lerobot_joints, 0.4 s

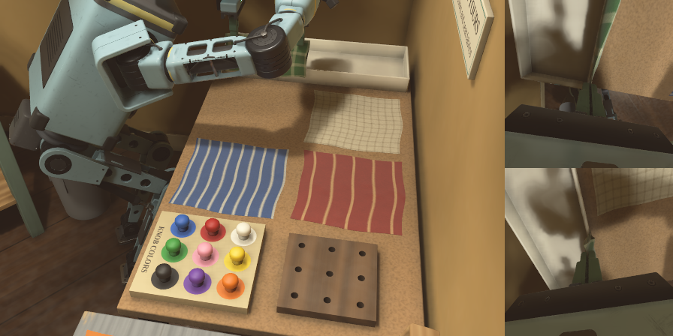R joints 139 33 -84 89 101 -103 86, 558 -167 942, 0 1 -100, -47 -88 -1, 2. L joints 144 3 -82 99 110 -95 69, 388 -68 942, 0 -1 -100, -49 -87 1, 2. Torso joints 264. Base. Camera -7 -1462 1730, 23 70 -67, 95 -31 -1
{"right_j1.pos": 139.2, "right_j2.pos": 32.8, "right_j3.pos": -83.6, "right_j4.pos": 88.9, "right_j5.pos": 101.5, "right_j6.pos": -103.1, "right_j7.pos": 86.2, "right_grip.pos": 2, "left_j1.pos": 144.2, "left_j2.pos": 2.9, "left_j3.pos": -81.9, "left_j4.pos": 98.9, "left_j5.pos": 109.6, "left_j6.pos": -95.0, "left_j7.pos": 68.7, "left_grip.pos": 2, "t1.pos": 263.8, "forward.pos": 0.0, "left.pos": 0.0, "turn_left.pos": 0.0}

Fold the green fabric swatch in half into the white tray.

{"right_j1.pos": 139.2, "right_j2.pos": 32.8, "right_j3.pos": -83.6, "right_j4.pos": 88.9, "right_j5.pos": 101.5, "right_j6.pos": -103.1, "right_j7.pos": 86.2, "right_grip.pos": 5, "left_j1.pos": 144.3, "left_j2.pos": 2.9, "left_j3.pos": -81.9, "left_j4.pos": 98.9, "left_j5.pos": 109.6, "left_j6.pos": -95.0, "left_j7.pos": 68.7, "left_grip.pos": 0, "t1.pos": 263.8, "forward.pos": -0.6, "left.pos": -0.8, "turn_left.pos": 0.0}
